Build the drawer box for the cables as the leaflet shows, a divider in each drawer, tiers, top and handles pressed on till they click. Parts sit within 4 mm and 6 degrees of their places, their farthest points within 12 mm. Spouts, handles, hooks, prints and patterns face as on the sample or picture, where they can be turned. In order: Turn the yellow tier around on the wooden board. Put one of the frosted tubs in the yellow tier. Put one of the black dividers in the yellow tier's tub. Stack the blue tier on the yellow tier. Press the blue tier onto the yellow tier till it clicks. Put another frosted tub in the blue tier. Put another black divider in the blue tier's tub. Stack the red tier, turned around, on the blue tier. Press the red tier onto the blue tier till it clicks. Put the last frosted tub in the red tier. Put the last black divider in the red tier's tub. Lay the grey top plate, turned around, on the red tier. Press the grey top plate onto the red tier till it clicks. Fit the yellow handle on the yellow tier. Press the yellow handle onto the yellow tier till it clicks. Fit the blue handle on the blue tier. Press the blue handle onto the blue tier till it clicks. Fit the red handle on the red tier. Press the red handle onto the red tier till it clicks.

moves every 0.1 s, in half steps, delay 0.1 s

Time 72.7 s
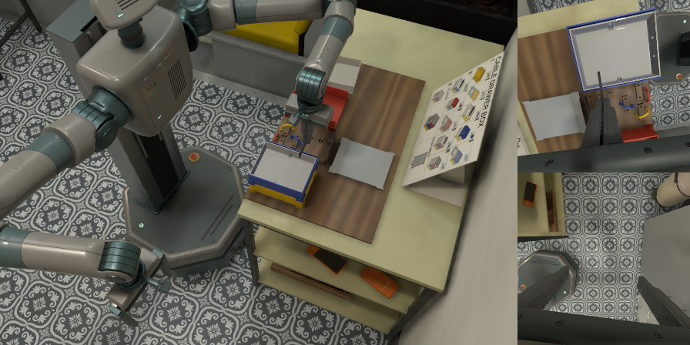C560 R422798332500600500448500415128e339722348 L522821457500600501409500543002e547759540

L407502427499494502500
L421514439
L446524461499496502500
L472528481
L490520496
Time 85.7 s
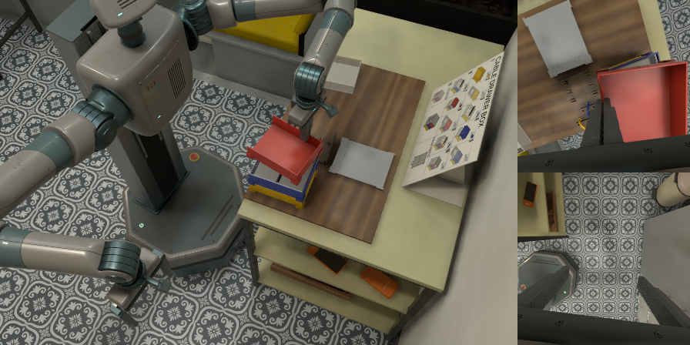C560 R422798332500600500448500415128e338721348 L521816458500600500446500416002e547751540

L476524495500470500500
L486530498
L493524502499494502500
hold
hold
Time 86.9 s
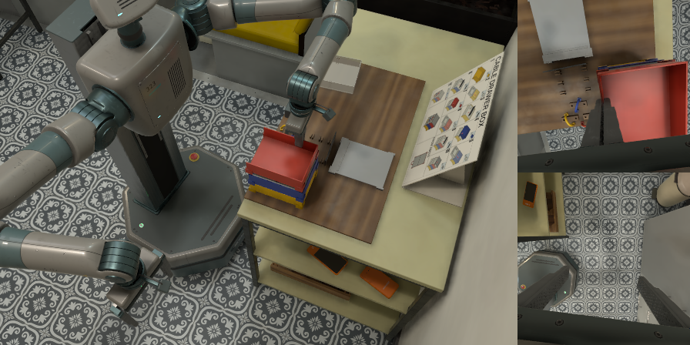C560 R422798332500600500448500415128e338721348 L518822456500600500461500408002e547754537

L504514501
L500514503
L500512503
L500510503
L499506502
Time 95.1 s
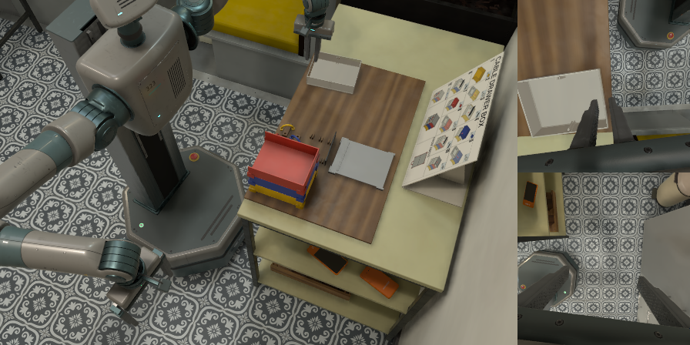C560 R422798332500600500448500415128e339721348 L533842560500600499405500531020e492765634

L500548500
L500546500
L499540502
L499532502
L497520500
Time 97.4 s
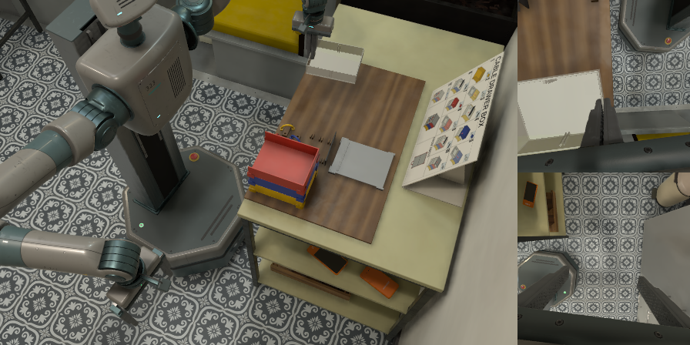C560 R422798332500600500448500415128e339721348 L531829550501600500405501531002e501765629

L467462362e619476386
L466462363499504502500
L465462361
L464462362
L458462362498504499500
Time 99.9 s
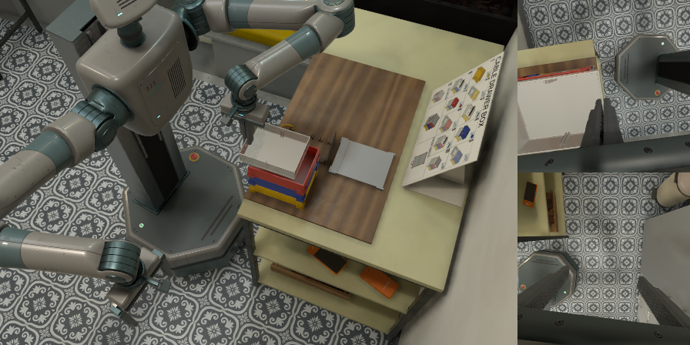C560 R422798332500600500448500415128e339721348 L479812454500600500408500539002e542744511

hold
L500498506
L500498506
hold
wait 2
L500504503498500496500
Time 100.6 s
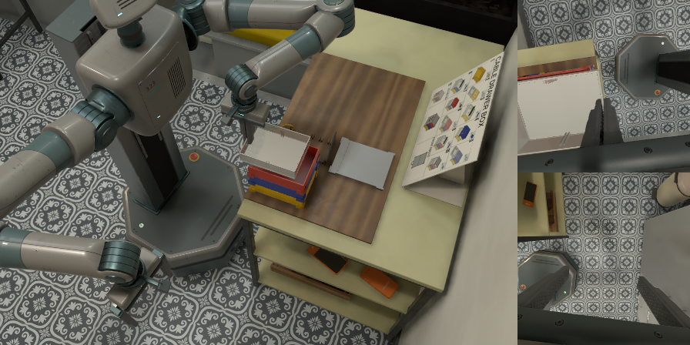C560 R422798332500600500448500415128e339721348 L479812454500600500408500539002e542744512

L500510503497500495500
L499518502498500493500
L499522502
L499528502500500500500
L502532501500500503500
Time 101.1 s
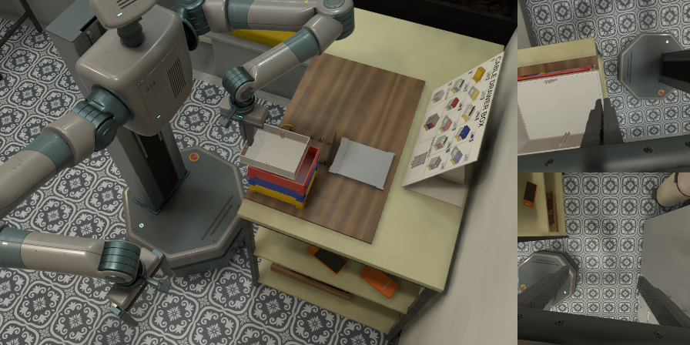C560 R422798332500600500448500415128e339721348 L479816454503600499408503539002e542746510

L503538503500500506500
L504542501
L508542499500500503500
L512538495
L519526493
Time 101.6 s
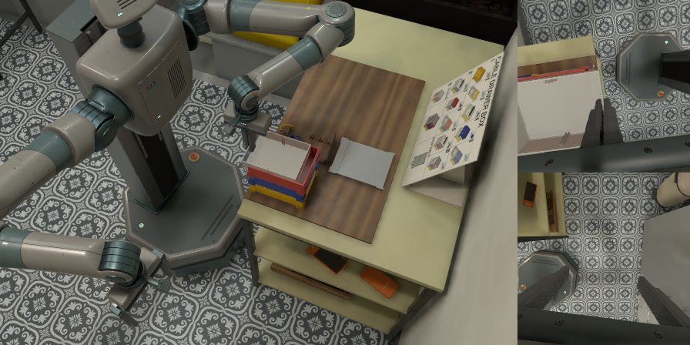C560 R422798332500600500448500415128e339721348 L480824454500600500408500539002e543752511

L524514491500500500500
L525504493
L521500494
hold
L506498500
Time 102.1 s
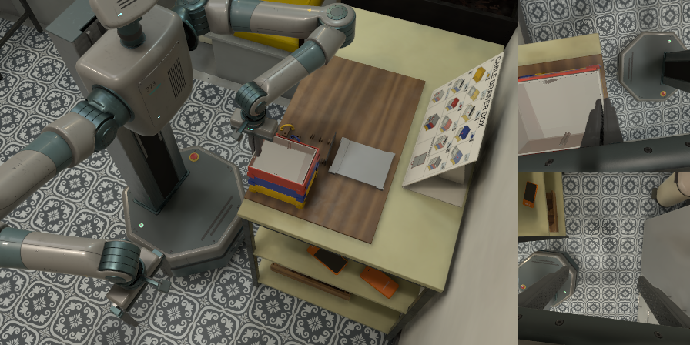C560 R422798332500600500448500415128e339721348 L485827452500600500408500539002e544755513

hold
hold
hold
L500500503500500500515
hold
hold
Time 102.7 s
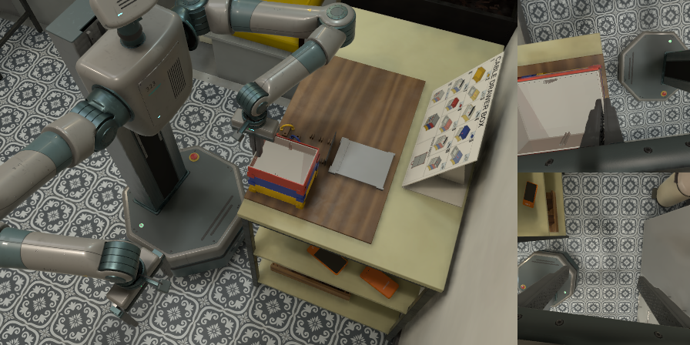C560 R422798332500600500448500415128e339722348 L485827452500600500408500539016e544755513

hold
L497496503
L497486503
L497470503
L500444503e496456505
L505420504
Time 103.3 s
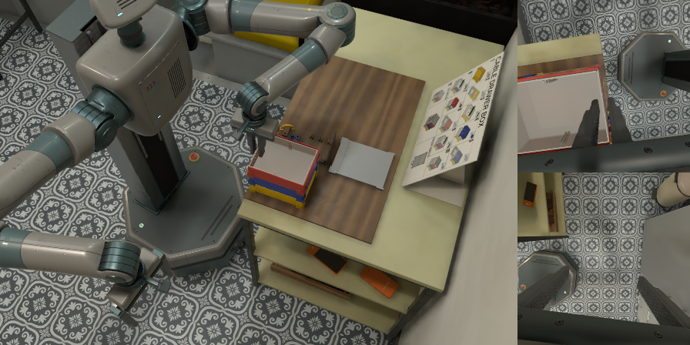C560 R422798332500600500448500415128e339721348 L485825452500600500408500539017e544754513

L523408510500498500500
L548414518
L580446530500498500500
L606482540
L621514545500498500500
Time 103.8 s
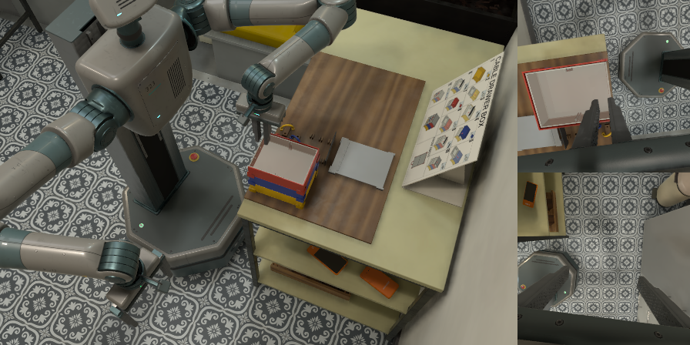C560 R422798332500600500448500415128e339721348 L492809453500600500408500538017e544744521

L625530546
L623540544501498498500
L619550543501498498503e505540582
L613562541
L606572540500498497500
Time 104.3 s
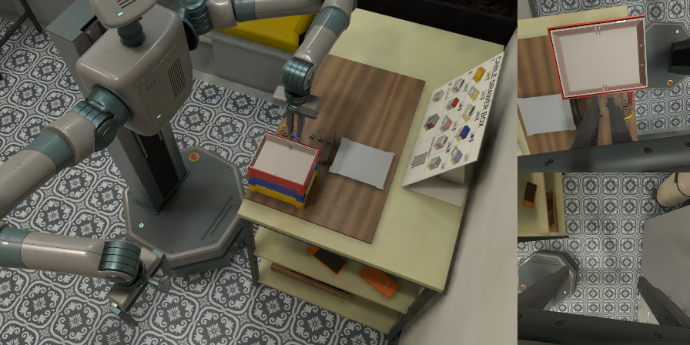C560 R422798332500600500448500415128e338722348 L517815462499600500407499537021e547752541

L600584537500498497500
L592592535
L581594532498498499500
L571586528
L555566522498498499500
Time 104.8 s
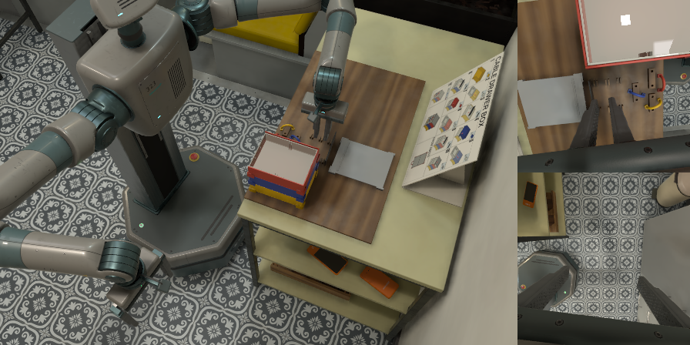C560 R422798332500600500448500415128e338722348 L537832469500600500407499536020e547763553

L538546515
L520524507
hold
hold
L500498503
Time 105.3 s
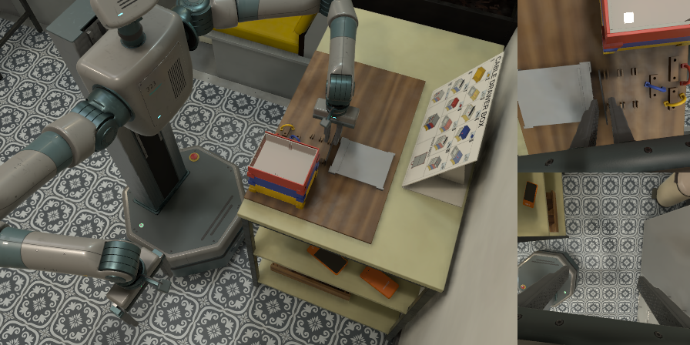C560 R422798332500600500448500415128e338722348 L545842472500600500406500535020e546768557

hold
hold
hold
hold
L497498500
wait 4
L499506502
L499516502
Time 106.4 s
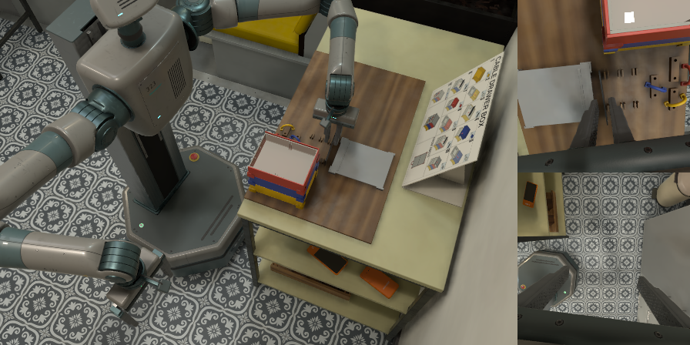C560 R422798332500600500448500415128e338722348 L545842471500600500406500535020e546768556

L499530502
L500538503e500516494
L500542503e500518494
L500542503e500516494
L499536502
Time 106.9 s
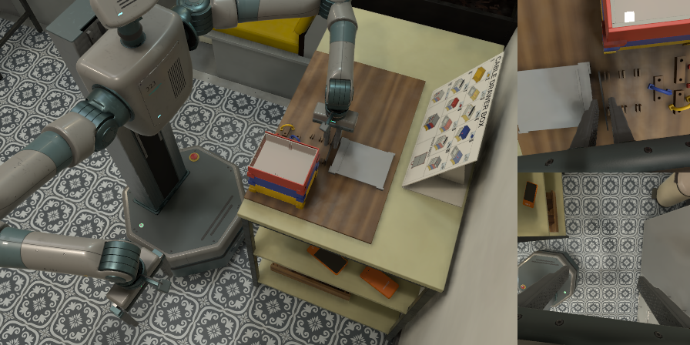C560 R422798332500600500448500415128e338721348 L545848471500600500406500535020e546771556

L499528502
hold
hold
hold
L499500502500500500480
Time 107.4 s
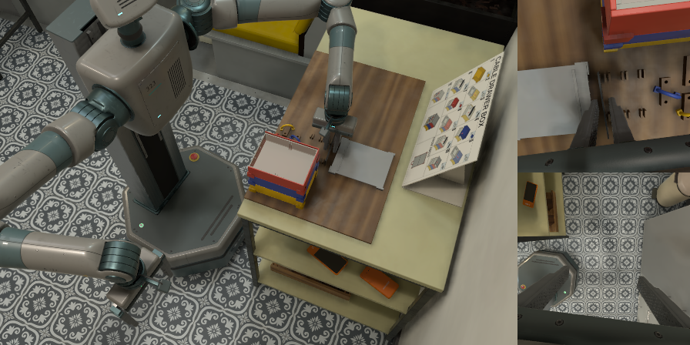C560 R422798332500600500448500415128e338722348 L545853471500600500406500535020e546773556

hold
hold
hold
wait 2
L500486503
L500468503
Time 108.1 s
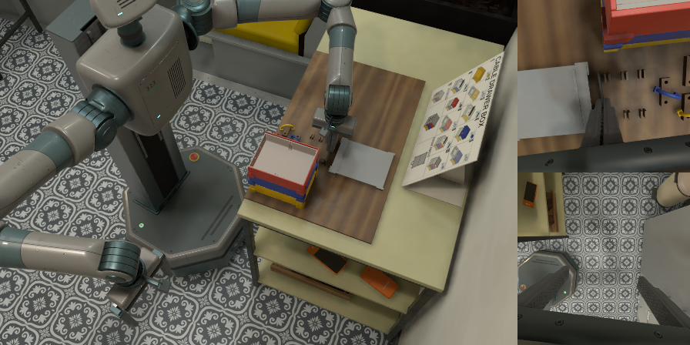C560 R422798332500600500448500415128e338722348 L545854471500600500406500535002e546773556

L499434502
L499402502
L496376499
L493360496
L482356490e500424484
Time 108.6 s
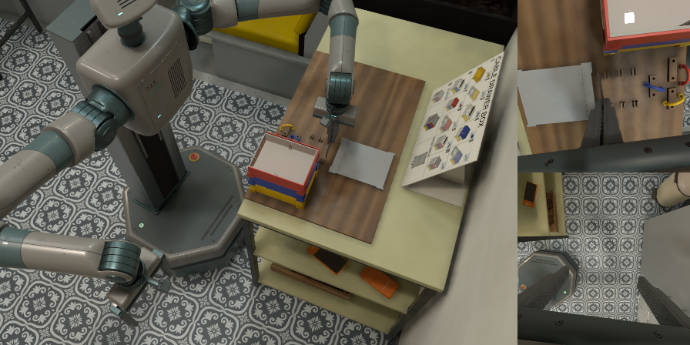C560 R422798332500600500448500415128e338722348 L545837471500600500406500535002e547767556

L469358481
L447376467500502500500
L423398451
L402432436500504500500
L387460425
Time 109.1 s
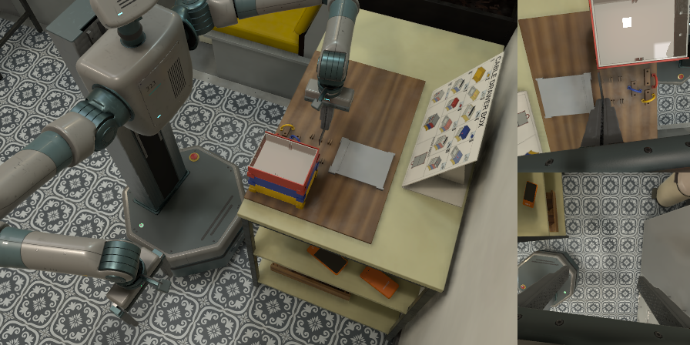C560 R422798332500600500448500415128e338722348 L533810463501600500407501536002e547750547

L379482420e495474387
L379490420499504502500e489476382
L386500424
L398508434
L428522455499502502500
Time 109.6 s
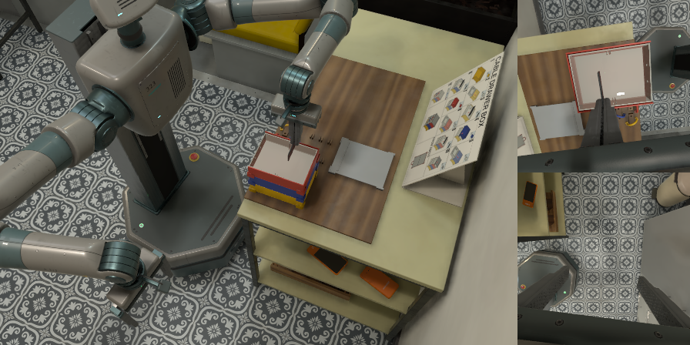C560 R422798332500600500448500415128e339722348 L512808448501600500407501538002e545746528

L460530476
L484524494
L496514502
hold
L499500502
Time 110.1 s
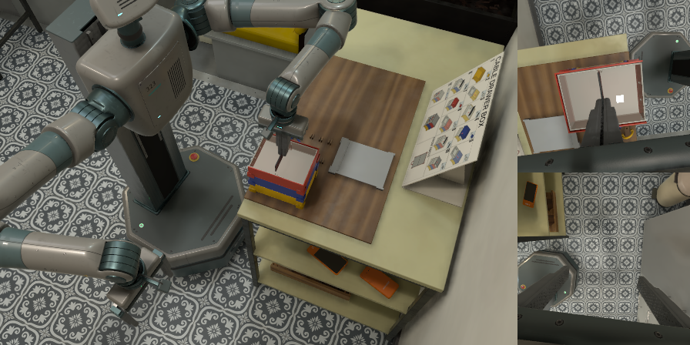C560 R422798332500600500448500415128e339721348 L505813443500600500408500539002e544748519

hold
hold
L500506503
L500514503
L500520503
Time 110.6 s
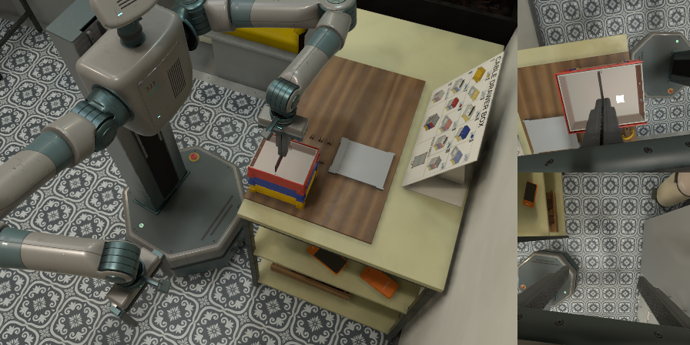C560 R422798332500600500448500415128e338722348 L505813443500600500408500539002e544748519

L500522503
L500524503
L500528503
L500532503
L499538504
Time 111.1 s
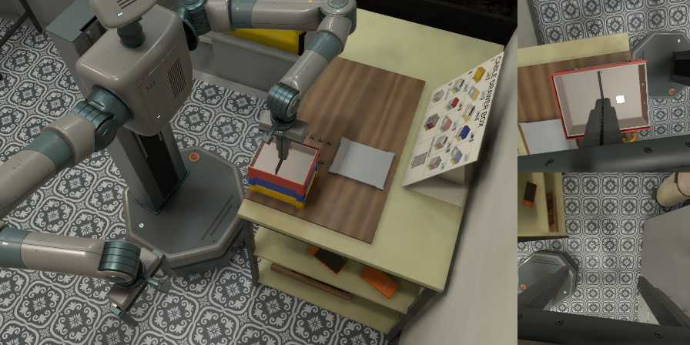C560 R422798332500600500448500415128e339721348 L505818443500600500408500539002e545751519

L500540503
L500538503
L499530502
L500522503
L500512503
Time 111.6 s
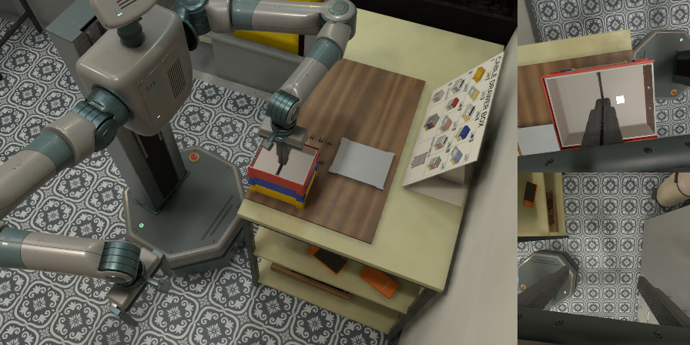C560 R422798332500600500448500415128e339721348 L505826443500600500408500539002e545756518

hold
hold
hold
L499504504
L499502504500500500515
L499500504
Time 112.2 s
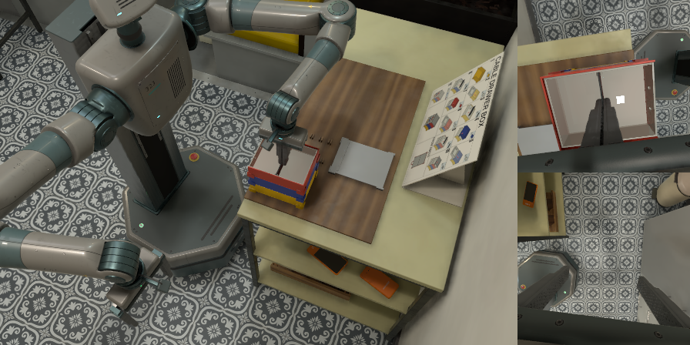C560 R422798332500600500448500415128e339721348 L505826443500600500408500539004e545757518

hold
L499494502
L499494502
L499484502
L499468502
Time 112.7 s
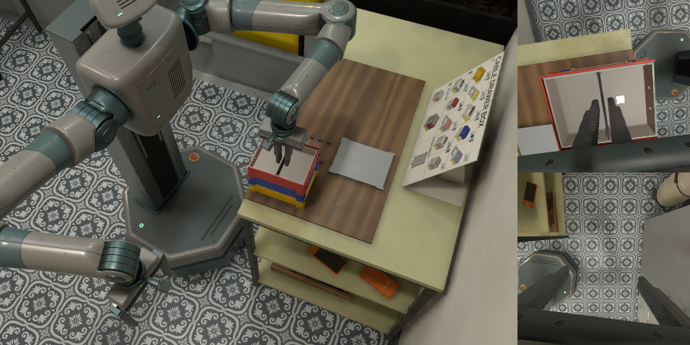C560 R422798332500600500448500415128e338722348 L505826443500600500408500539017e545757518

L500438503e496458502
L502414504500498500500e493442502
L508414507500486500500
L515430510500470500500
L521460513500458500500
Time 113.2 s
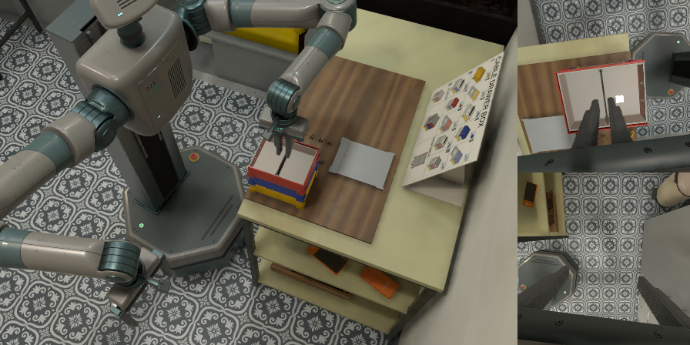C560 R422798332500600500448500415128e338721348 L506811444500600500405500533017e544747520

L527484515500452500500
L528498514500452500500
L528502514500450500500
L527502515500450500500
L527502515500450500500
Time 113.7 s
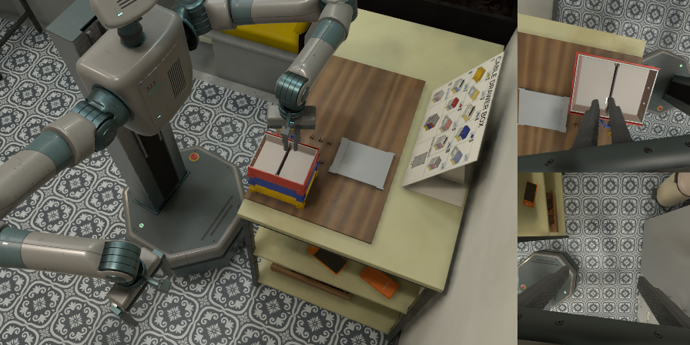C560 R422798332500600500448500415128e339721348 L511810446500600500400500502017e545745523

L527502515500452500500
L527504515500452500503
L527504515500450500500
L528504514500450500500
L528502514500450500500e501494520
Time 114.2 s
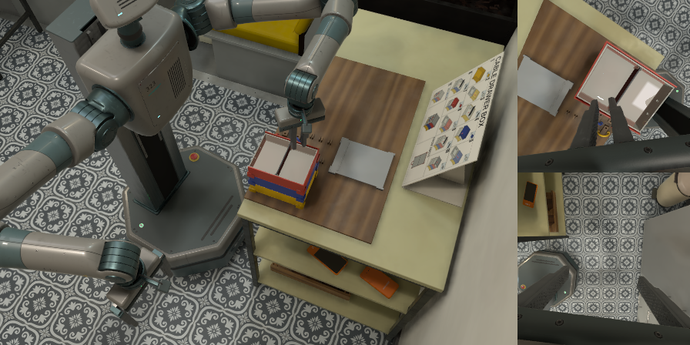C560 R422798332500600500448500415128e338722348 L517811448500600500406500467020e545745528

L528502514498452499500
L527502515498450499500
L527502515500450500500
L527502515500450500500
L527502515500452500500
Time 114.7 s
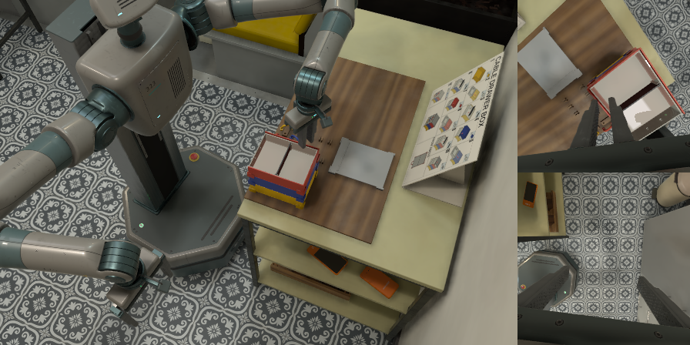C560 R422798332500600500448500415128e338722348 L523812451500600500425500433020e546745533

L527502515500452500500
L527502515500450500500
L528502514500450500500
L526504512500450500500
L526504512500452500500
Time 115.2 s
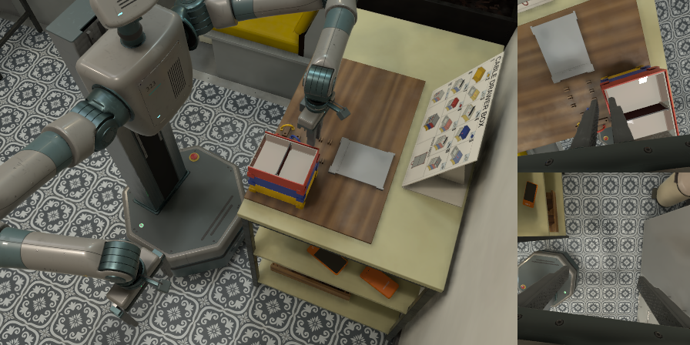C560 R422798332500600500448500415128e338722348 L529812453500600500453500412020e546745537

L527502515501450498500
L527502515501450498500e499496513
L527502515498450499500e498492514
L527504515498452499500
L527504515500452500500
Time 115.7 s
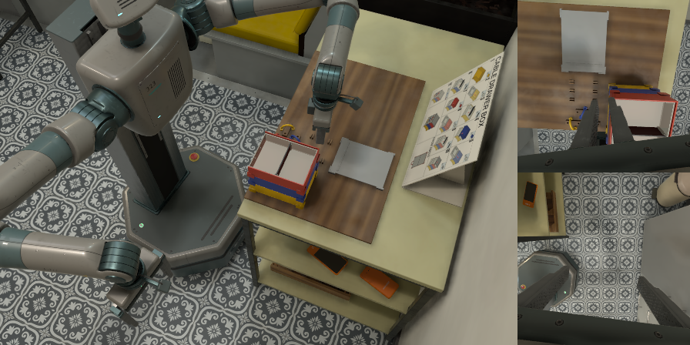C560 R422798332500600500448500415128e338722348 L534813455500600500483500401020e546744539

L527508515500452500500
L528514514500450500503
L528522514500450500500
L527530515500450500500
L527538515500450500500
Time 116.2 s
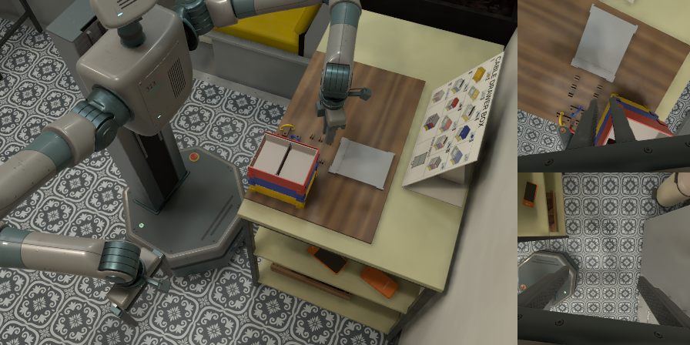C560 R422798332500600500448500415128e338722348 L539816458500600500519500402023e546745543

L527546515500450500500
L527552515500450500500
L527556515498452499500
L528558514498452499500
L527558515500452500500
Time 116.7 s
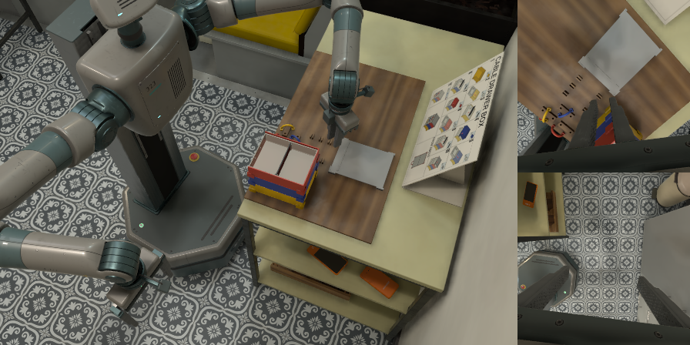C560 R422798332500600500448500415128e338722348 L545826461500600500552500414023e547750545

L528558514500450500500
L527558515501450498500
L526556512500450497500e502524504
L525556514498452499500e502524504
L525554514500454500500
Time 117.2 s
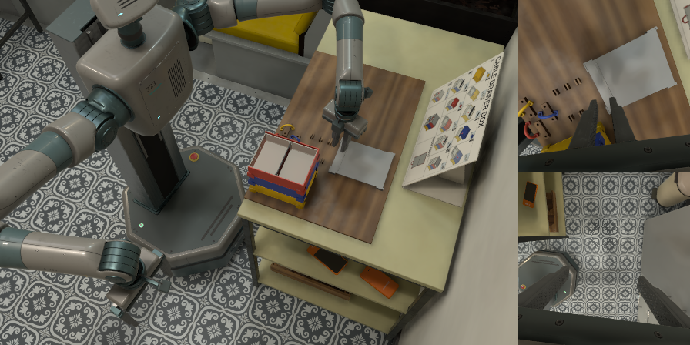C560 R422798332500600500448500415128e338722348 L551839463500600500578500438023e547756547

L523548513500458500500
L518540510500466500500
L512528508498476499500
hold
hold
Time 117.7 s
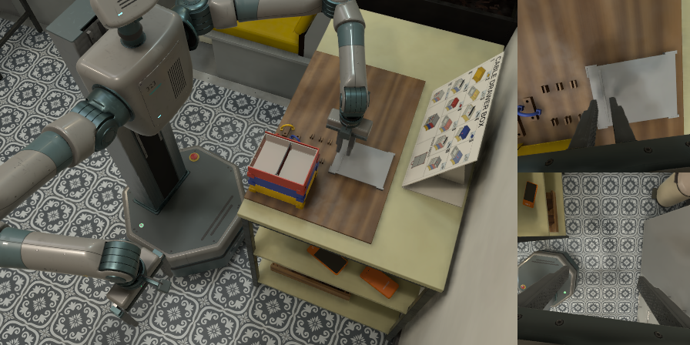C560 R422798332500600500448500415128e338722348 L555847465500600500592500460023e547760547

L500500503
L500498503500500500500
hold
L499498502
L499502502
L499510502
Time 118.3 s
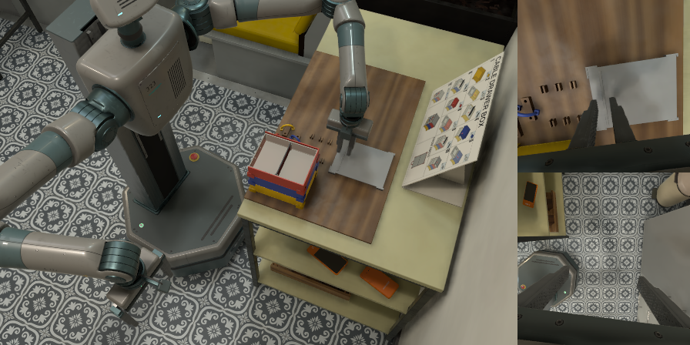C560 R422798332500600500448500415128e338722348 L555848465500600500592500461023e547761548

L499520502
L500532503
L502536501
L500534503
L500524503
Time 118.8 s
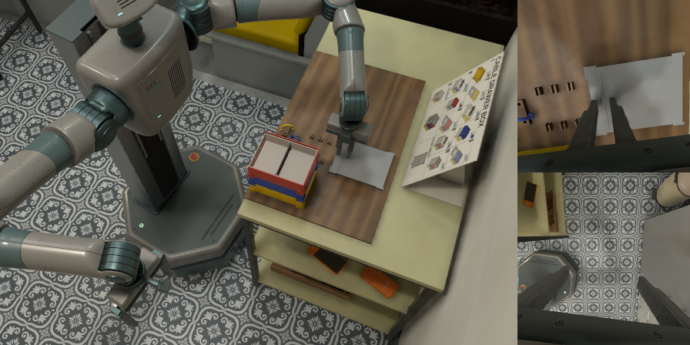C560 R422798332500600500448500415128e338722348 L555853465500600500592500461023e547763547

hold
hold
L499500502
L499500502500500500477
hold
hold
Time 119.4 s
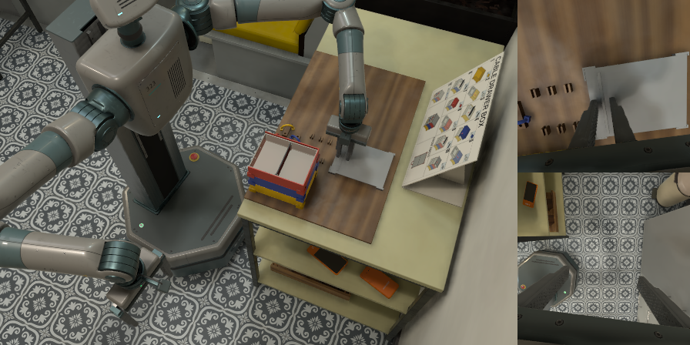C560 R422798332500600500448500415128e338722348 L555855465500600500592500461008e548765547

hold
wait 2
L499486502
L499472502
L500446503
L500428503
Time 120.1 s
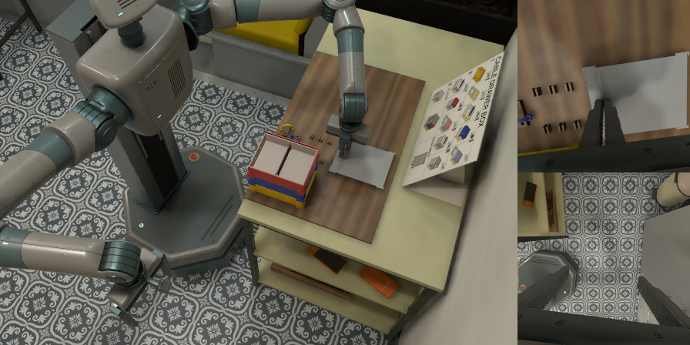C560 R422798332500600500448500415128e338722348 L555852465500600500592500461005e548763547

L500416503
L497414503e497454503
L495408506500510500500e496450505
L489406509500520500500e495450509
L484410512500534500500e494454513
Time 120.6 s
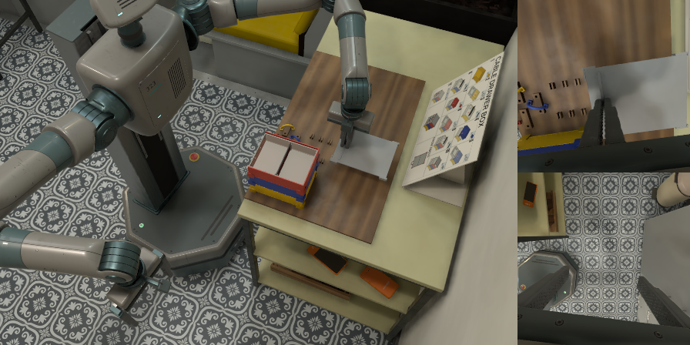C560 R422798332500600500448500415128e338722348 L555836465500600500591500458005e547756549

L480420517500542500500
L479428518502548501500
L481434518502550501500
L481438515500550500500
L482444514500550500500
